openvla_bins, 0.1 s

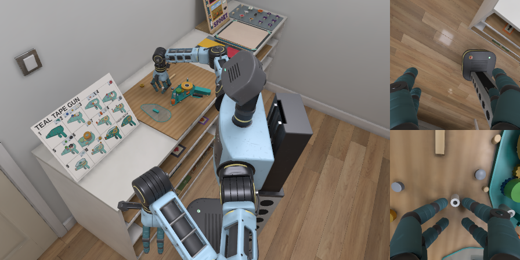R -193 -237 1572, -6 66 75, 89 37 -26, 21, tips 18 -19 131, 19 19 131, -19 19 131, -19 -18 131. L -109 271 778, -5 66 75, 3 -75 67, 112, tips 19 66 131, 19 -66 131, -19 -66 131, -19 66 131. Base. Camera 1064, 6 -66 -75

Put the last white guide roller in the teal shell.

128 128 128 128 128 128 48 128 128 128 128 128 128 128 128 128 128 128 128 128 128 128 128 128 128 255 128 128 128 128 128 128 128 128 128 128 128 128 128 128 128
